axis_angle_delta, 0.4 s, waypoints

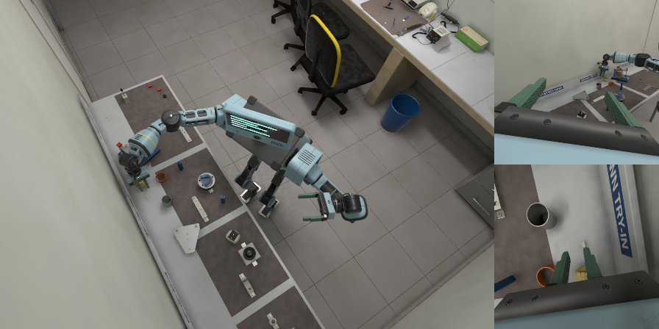R 672 -355 941, 10 32 -94, 95 -32 0, 26. L 345 386 1273, 67 -73 -7, -71 -62 -33, 110. Base. Camera 872 436 2513, -38 -26 -89, -63 77 4

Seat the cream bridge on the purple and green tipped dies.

right position: 2.0 1.3 -5.6; rotation: -0.37 -0.38 0.85 0.2; gripper: 1.9
left position: 0.0 0.0 0.0
base: 0.0 0.0 0.0
